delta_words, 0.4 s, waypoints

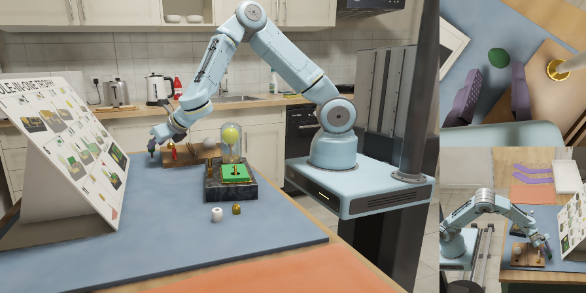R -198 217 852, -66 65 37, 49 -1 87, 37. Base. Camera 279, -1 27 96, 100 4 0

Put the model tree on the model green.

R left 20 down 18 away 8 tipaway 0
